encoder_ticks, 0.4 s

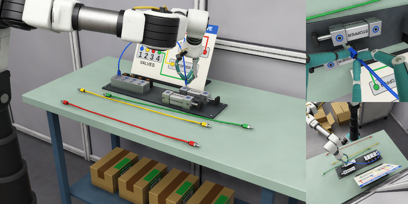R joints 62 75 -73 97 91 -58 -28, 593 -455 136, 32 28 -91, 62 66 42, 11, tips 0 -20 199, 8 3 200, -7 3 200. Torso joints 494. Base. Camera -763 -1052 759, 78 44 -44, 48 -88 -3
2758,2905,1219,3155,3085,1391,1728,11,0,-20,199,8,3,200,-7,3,200,494,0,0,2048

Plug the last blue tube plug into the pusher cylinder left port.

2699,2876,1236,3061,3290,1597,1551,9,0,-20,199,-6,2,196,7,1,195,494,0,0,2048
